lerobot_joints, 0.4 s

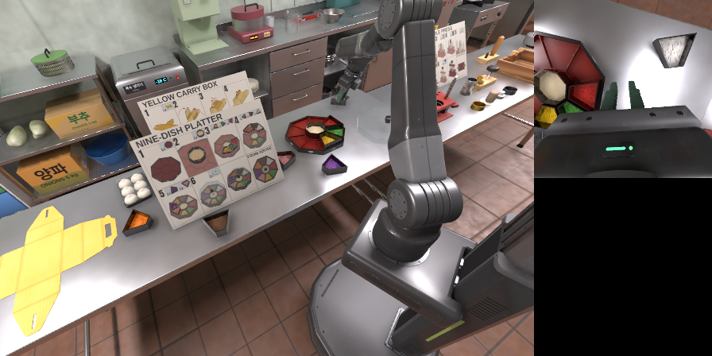R joints 44 47 64 11 55 -46, 504 -474 102, 28 -5 -96, -7 -100 3, 20. Torso joints 421. Base. Camera 95 496 670, 47 -51 -72, -78 -63 -7
{"j1.pos": 44.3, "j2.pos": 47.4, "j3.pos": 64.4, "j4.pos": 11.2, "j5.pos": 54.8, "j6.pos": -45.7, "grip.pos": 18, "t1.pos": 420.8, "forward.pos": 0.0, "left.pos": 0.0, "turn_left.pos": 0.0}

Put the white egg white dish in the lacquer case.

{"j1.pos": 49.9, "j2.pos": 61.4, "j3.pos": 36.8, "j4.pos": 18.6, "j5.pos": 74.8, "j6.pos": -71.6, "grip.pos": 18, "t1.pos": 420.8, "forward.pos": -0.1, "left.pos": 0.1, "turn_left.pos": 0.0}
